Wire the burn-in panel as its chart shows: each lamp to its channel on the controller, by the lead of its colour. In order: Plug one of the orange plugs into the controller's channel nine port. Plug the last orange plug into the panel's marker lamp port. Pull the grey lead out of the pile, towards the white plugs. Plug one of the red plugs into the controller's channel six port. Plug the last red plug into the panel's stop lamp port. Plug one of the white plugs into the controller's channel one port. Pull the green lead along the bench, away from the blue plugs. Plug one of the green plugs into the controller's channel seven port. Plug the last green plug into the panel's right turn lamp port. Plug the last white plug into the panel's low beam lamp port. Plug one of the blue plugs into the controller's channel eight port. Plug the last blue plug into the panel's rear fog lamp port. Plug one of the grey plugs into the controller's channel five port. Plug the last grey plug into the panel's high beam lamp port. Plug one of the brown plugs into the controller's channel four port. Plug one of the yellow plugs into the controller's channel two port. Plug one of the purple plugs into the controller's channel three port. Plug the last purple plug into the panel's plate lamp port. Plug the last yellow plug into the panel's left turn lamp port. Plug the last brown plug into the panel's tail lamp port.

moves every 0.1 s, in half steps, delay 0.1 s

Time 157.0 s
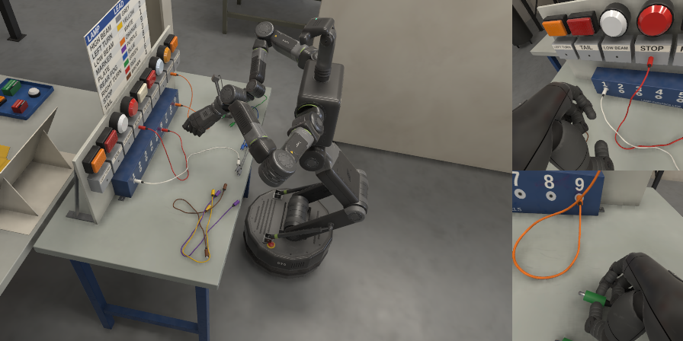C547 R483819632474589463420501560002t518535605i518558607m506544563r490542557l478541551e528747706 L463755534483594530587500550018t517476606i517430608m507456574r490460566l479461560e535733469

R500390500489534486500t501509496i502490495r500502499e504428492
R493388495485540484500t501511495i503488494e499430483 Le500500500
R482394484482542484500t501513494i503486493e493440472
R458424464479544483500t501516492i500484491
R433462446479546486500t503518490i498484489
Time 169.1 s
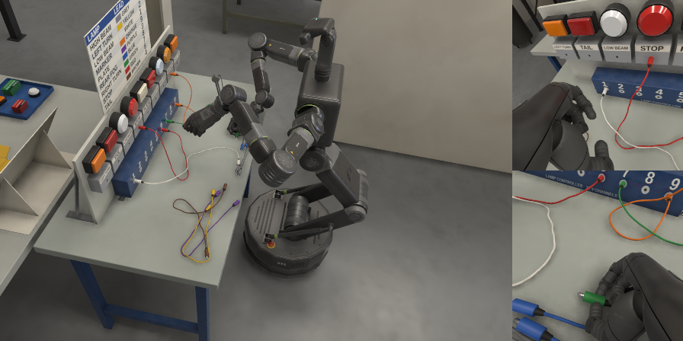C547 R500826604493589455401500515001t518534606i519557607m506543567r491540559l479540554e521757696 L463755534483594530587500550018t517476606i517430608m507456574r490460566l479461560e535733469

R500480503
R500458503499504498500t502519489i504482489m500501498r499501498l500501498
R498434504499512498500t502515492i503486492
R493414511499522496500t501510495i502490495m500501498
R482402522498532494500m500501499r500501499l500501499e503428497
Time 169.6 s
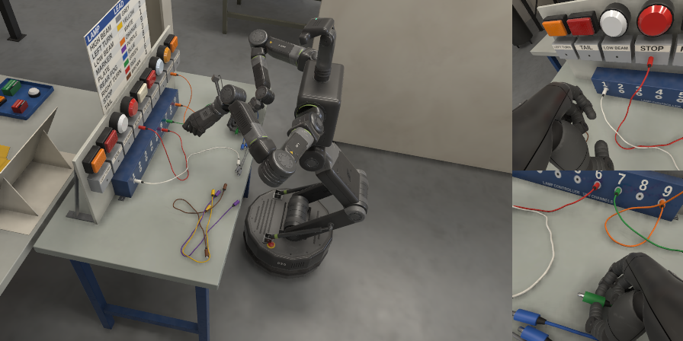C547 R500818605492589455402501519001t518534606i518557608m506544563r490542556l478541551e521752696 L463755534483594530587500550018t517476606i517430608m507456574r490460566l479461560e535733469

R470400537497540493500t501512494i502488494r500502499
R456406551498546491500t502514492i503487492
R446420564497548490500t502516491i503485490
R438432570495550491500t502518489i504483489
R434444574494550492500t502517490i503484490
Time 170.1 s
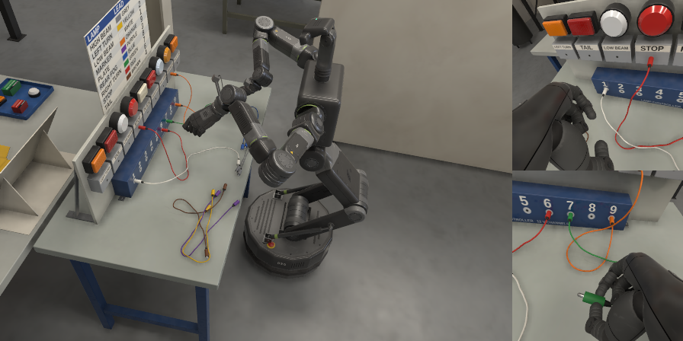C547 R490795615483589457415508552002t518534606i518557608m506545562r490543555l478542550e525736699 L463755534483594530587500550018t517476606i517430608m507456574r490460566l479461560e535733469

R432446575494552492500t501513493i502488493
R430446576492552493500t501510495i502491495
R432448575491552495500
R433448577491552495500i497491495e510478502
R433446577491554495500
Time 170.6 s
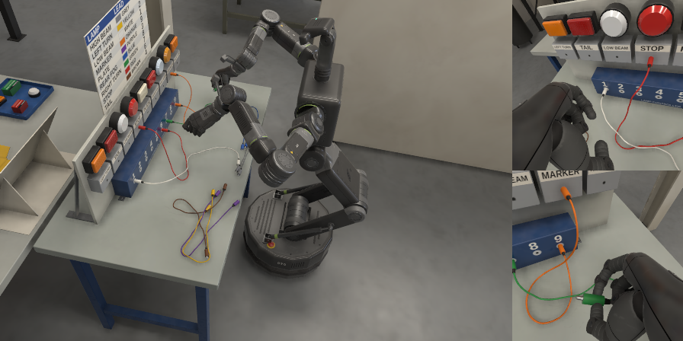C547 R473781634470588462447518583002t516534607i521556608m506545562r490543555l478542550e530730704 L463755534483594530587500550018t517476606i517430608m507456574r490460566l479461560e535733469

R433450577492552496500
R429454578490550498500
R429468580492548499500t503511494i501490494r500500501
R427484584490546500500i501490495
R434510578491542502500i501490494
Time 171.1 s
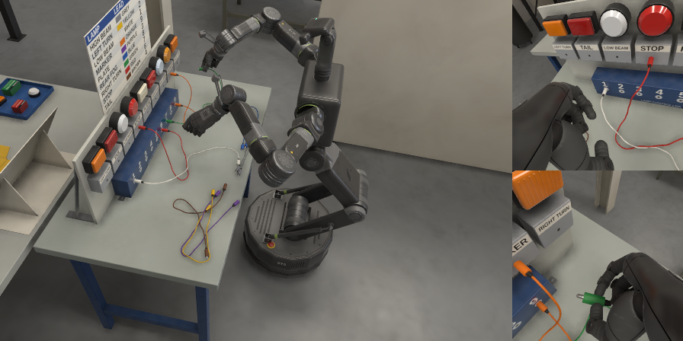C547 R454769654458586471490527596002t517534607i520557608m506545562r490543555l478542550e529727702 L463755534483594530587500550018t517476606i517430608m507456574r490460566l479461560e535733469

R444536571494538502500t503514493i501488493
R460546555496528501500t503516491i500486491
R474544538498514501500t503518490i503484490
R488528520t503519488i504483489
Rt502515491i503486492r500500499
